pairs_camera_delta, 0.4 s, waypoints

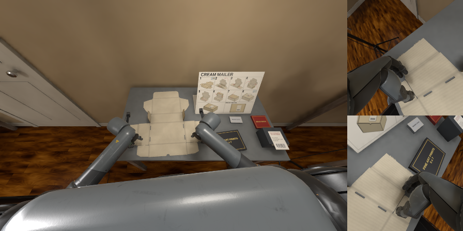R 149 132 721, -54 47 69, 84 25 49, 51, tips 17 13 124, 27 81 125, 6 81 125, -16 81 121. L -228 151 710, 55 42 73, 84 -33 -44, 51, tips 17 -13 124, 27 -80 125, 6 -81 125, -16 -81 121. Base. Head -6 58. Camera 1523, 0 -53 -85

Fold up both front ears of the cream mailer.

R: position x=+2 y=+29 z=-12 rotation rx=-0.2 ry=+0.0 rz=+0.0 grip=+1 thumb thumb_x=+0 thumb_y=-1 thumb_z=+0 index index_x=+0 index_y=+0 index_z=+0 middle middle_x=+0 middle_y=-1 middle_z=+0 ring ring_x=+0 ring_y=+0 ring_z=+0 | L: position x=+2 y=+30 z=-13 rotation rx=-0.2 ry=+0.1 rz=+0.0 grip=+1 thumb thumb_x=+0 thumb_y=+1 thumb_z=+0 index index_x=+0 index_y=+0 index_z=+0 middle middle_x=+0 middle_y=+0 middle_z=+0 ring ring_x=+0 ring_y=+0 ring_z=+0
